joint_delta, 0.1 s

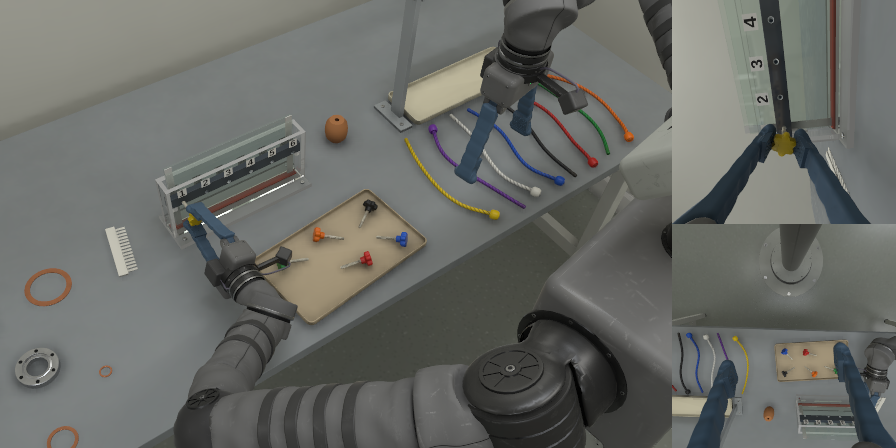R joints 112 34 -78 126 -102 121 -129, 327 -94 376, 0 0 -100, -6 100 0, 124. L joints 59 40 -101 88 -31 -66 -141, 715 191 95, 99 -14 0, 4 27 -96, 22. Camera -41 622 1118, 44 -46 -77, -69 -72 5

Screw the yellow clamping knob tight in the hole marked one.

L484504524502488512562515
